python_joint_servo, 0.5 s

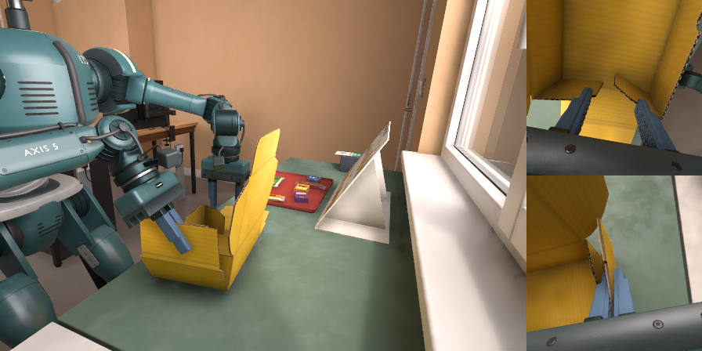R joints 66 42 -79 121 38 -84 74, 479 -127 115, 57 3 -82, 5 -100 0, 3. L joints 71 35 -81 101 75 -91 -25, 445 124 79, -1 -1 -100, -100 0 1, 55. Torso joints 353. Base. Camera 722 -515 380, -26 92 -30, 96 28 3
right.servo_j([1.145, 0.727, -1.384, 2.108, 0.664, -1.470, 1.298])
right.gripper.move(0.003)
left.servo_j([1.242, 0.608, -1.409, 1.765, 1.313, -1.585, -0.438])
left.gripper.move(0.055)
torso.move(0.353)
base.move(0.000, 0.000, 0.000)

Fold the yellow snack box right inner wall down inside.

right.servo_j([1.143, 0.721, -1.382, 2.107, 0.668, -1.457, 1.289])
right.gripper.move(0.000)
left.servo_j([1.221, 0.609, -1.424, 1.748, 1.293, -1.564, -0.440])
left.gripper.move(0.058)
